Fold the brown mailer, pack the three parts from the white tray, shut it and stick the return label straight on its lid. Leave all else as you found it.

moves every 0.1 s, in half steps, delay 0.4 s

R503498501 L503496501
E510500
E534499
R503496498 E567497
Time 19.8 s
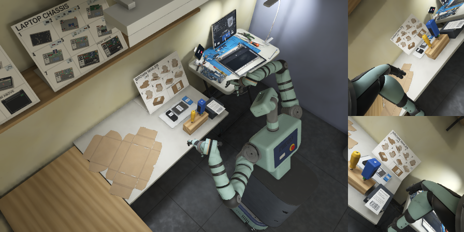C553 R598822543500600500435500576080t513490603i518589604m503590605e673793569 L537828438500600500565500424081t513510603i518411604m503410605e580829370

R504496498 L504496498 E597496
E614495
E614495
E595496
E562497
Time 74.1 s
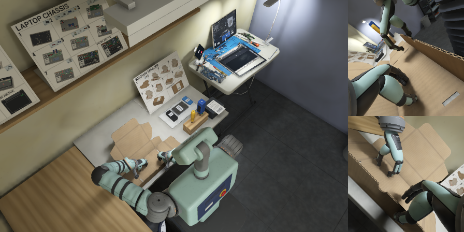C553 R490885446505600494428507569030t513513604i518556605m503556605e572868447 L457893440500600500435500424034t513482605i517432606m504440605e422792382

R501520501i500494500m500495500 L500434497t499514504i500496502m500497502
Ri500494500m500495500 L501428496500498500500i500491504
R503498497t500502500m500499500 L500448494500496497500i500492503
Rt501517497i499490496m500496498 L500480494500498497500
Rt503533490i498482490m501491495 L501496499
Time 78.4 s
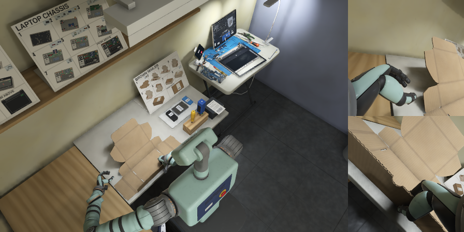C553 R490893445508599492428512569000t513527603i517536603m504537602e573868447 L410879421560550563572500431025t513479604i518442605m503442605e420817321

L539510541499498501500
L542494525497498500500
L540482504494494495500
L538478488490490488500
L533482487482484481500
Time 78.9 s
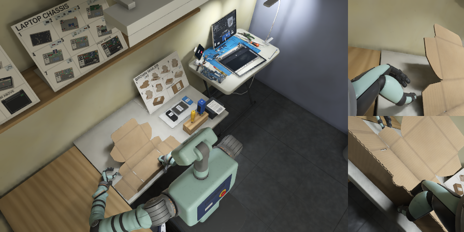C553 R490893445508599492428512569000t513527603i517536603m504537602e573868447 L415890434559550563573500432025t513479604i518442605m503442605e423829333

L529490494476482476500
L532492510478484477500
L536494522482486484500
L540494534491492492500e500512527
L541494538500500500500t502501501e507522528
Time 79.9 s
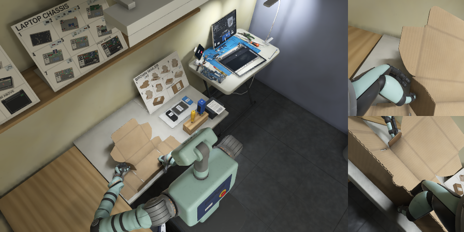C553 R490893445508599492428512569000t513527603i517536603m504537602e573867447 L434886441559550564580473447025t512479604i518441605m503442605e423831333

L504498498504504504500t500499499i500502500
L475498483493496493500
L447500463485488487500
L432500446485486484500
L429500438487490485500
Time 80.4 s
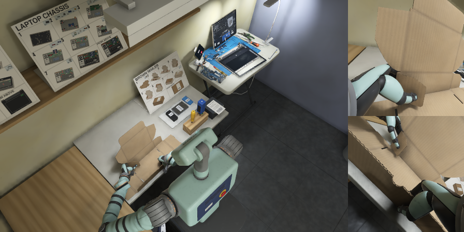C553 R490893445508599492428511569000t513527603i517536603m504537602e573868447 L443885443559550564575498433027t513481605i518441605m503442605e429839331

L440502429490494491500t499500500
L461502421i500499500
L506500422503502503500
L548498427507506507500
L566498431508508510500
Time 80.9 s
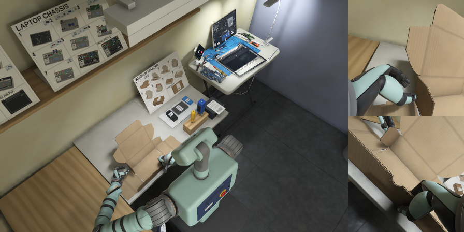C553 R490893445508599492428512569000t513527603i517536603m504537602e573867447 L427885430559550564579481441025t513480604i517443605m503442605e423824323

L574500434509508511500
L575500433510508509500
L575498433510508509500
L575498436510508509500
L573500444509506508500
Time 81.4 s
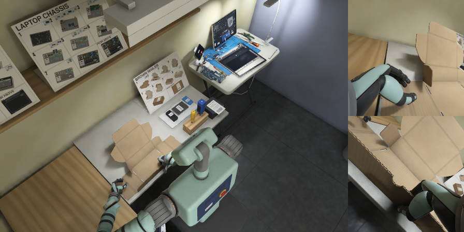C553 R490893445508599492428512569000t513527603i517536603m504537602e573867447 L435886409559551563578487438025t513480604i518442605m503442605e434826302

L563498479507504504500
L549498515504504501500
L523498537
L501496547
L492496550503502503500
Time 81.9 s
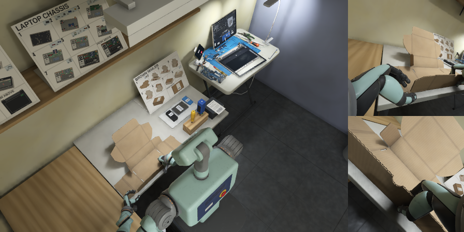C553 R490893445508599492428512569000t513527603i517536603m504537602e573867447 L455886393558551564574499433025t513480604i518442605m503442605e452830286

L491496551503504506500
L505496551
L521496549501500501500
L532494545501500501500e500532533
L537494542e500530533
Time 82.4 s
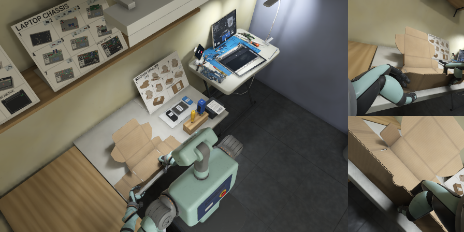C553 R490893445508599492428511569000t513527603i517536603m504537602e573867447 L458886403559550564573502431025t513480604i518442605m503442605e448837294

L539490541i501499500e507532531
L537488537
L524492522
L506496503
L478500477
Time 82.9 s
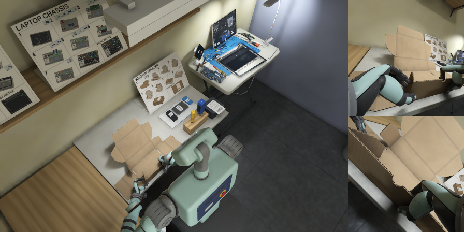C553 R490893445508599492428512569000t513527603i517536603m504537602e573868447 L464885416559550564572503431025t513480604i517442605m503442605e449846303

L454502455i500501500
L442504442
L438504438
L436502433
L439502436
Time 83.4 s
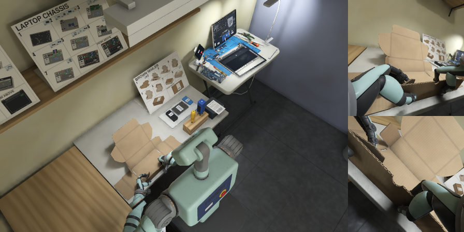C553 R490893445508599492428511569000t513527603i517536603m504537602e573868447 L465884416559550564572503431026t513480604i518441605m503442605e448843301

L464500462
L490500491
hold
L501498501
Lt500503500i500497500m500496500
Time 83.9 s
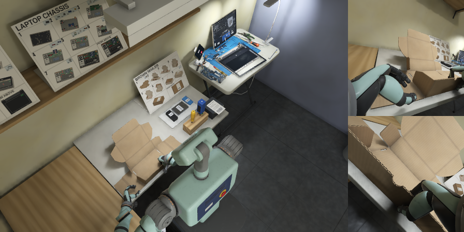C553 R490893445508599492428511569000t513527603i517536603m504537602e573868447 L448886399559550563572503431025t513480604i518442605m503442605e445830292

L503498500t500509500i500491500m500491500
R506518497 L503498494t500514500i500486500m500486500
R504508498496500496500 L486498468494496503500t500517500i500483500m500484500
R500496500492500490500 L468500441490494505500t500518500i500483500m500483500
R499484501491500489500e478500491 L463500431490492505500t500518499i500484499m500482500
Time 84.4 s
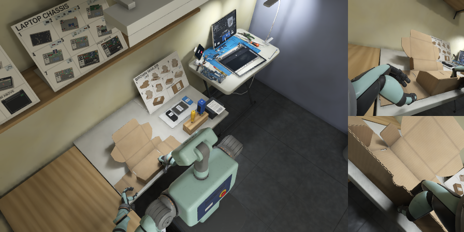C553 R490893445508599492428511569000t513527603i517536603m504537602e573868447 L448886398559550564572503431032t513483604i518438605m503438605e445830291

R497474503491500492500e476494502 L465504435490492505500i500489499
R499468504493500493500e472492510 L473520459492494503500
R497468506492500490500e469492513 L485530487494496503500
R496470507492500490500e467492513 L506520508
R496472504491500492500e471490511 L525506520
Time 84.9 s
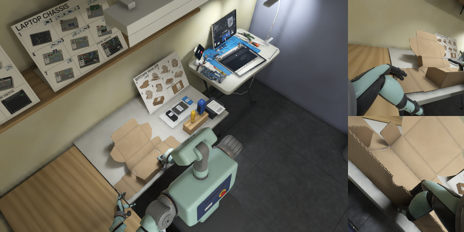C553 R489890445515598486429521568000t513527603i517536603m504537602e569868446 L440887384553557563576501435081t512509604i518412605m503412606e448820284

R500482503e483494506 L532498524
R501492501 L534494525501502501500
L522486526507508504500i500498499
R501502499501500501500 L507474528515514508500
R505518494507500507500 L496466531520516510500i500497499
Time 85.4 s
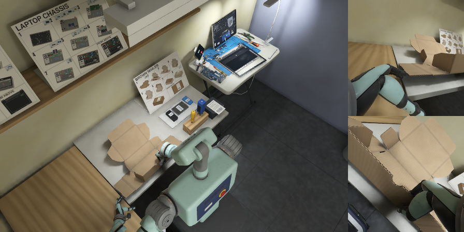C553 R488883446522595479431530566000t513527603i517536603m504537602e562866449 L442891385552559562577500436081t512511603i518412605m503410605e449825285

R511534491513500512500 L492464536524516509500
R515540489515500516500 L489470542519514503500i500496498
R514542491515500516500 L486476544513512498500i500497499
R510538495509498511500 L482480546508512497500e468510541
R506532497 L481482545505510494500e467506543
